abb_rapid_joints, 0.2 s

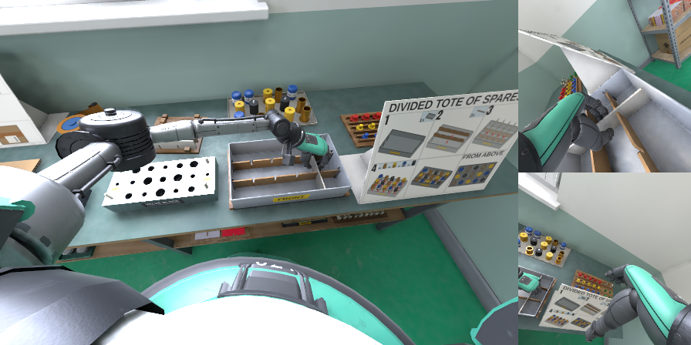R joints 10 124 32 102 117 -79 28, 418 -310 527, 0 0 -100, 100 0 0, 96, tips 15 -12 123, 21 106 124, 4 106 125, -13 107 122, -28 104 102. L joints 70 21 -89 84 87 -35 -27, 458 -118 37, 3 -17 -99, -16 97 -17, 14, tips 16 -34 124, 23 -63 125, 5 -63 125, -10 -40 66, -22 -39 60. Torso joints 281. Base. Head 8 53. Camera 109 10 521, 52 9 -85, 14 -99 -1
T_ROB_R: MoveAbsJ [9.8,123.9,31.7,102.3,116.6,-79.3,28.0], vmax, fine, tool0;
T_ROB_R: g_MoveTo 96.0;
T_ROB_R: Set_thumb [14.9,-12.0,123.1];
T_ROB_R: Set_index [21.1,105.6,124.2];
T_ROB_R: Set_middle [3.9,106.3,125.3];
T_ROB_R: Set_ring [-12.5,106.7,121.6];
T_ROB_R: Set_little [-28.2,104.4,102.2];
T_ROB_L: MoveAbsJ [69.8,21.1,-89.3,84.4,86.7,-35.4,-26.7], vmax, fine, tool0;
T_ROB_L: g_MoveTo 14.3;
T_ROB_L: Set_thumb [16.5,-33.6,123.5];
T_ROB_L: Set_index [22.7,-63.1,125.2];
T_ROB_L: Set_middle [5.1,-62.6,124.7];
T_ROB_L: Set_ring [-9.8,-40.2,66.2];
T_ROB_L: Set_little [-21.6,-38.9,59.9];
Set_torso [281.2];
Set_base [0.0,0.0,0.0];
Set_head [8.2,53.3];

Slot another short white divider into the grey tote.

T_ROB_L: g_MoveTo 17.5;
T_ROB_L: Set_thumb [14.8,-30.5,124.3];
T_ROB_L: Set_index [23.2,-63.2,125.6];
T_ROB_L: Set_middle [5.2,-62.9,124.9];
T_ROB_L: Set_ring [-9.9,-40.3,65.4];
T_ROB_L: Set_little [-20.7,-38.6,59.2];
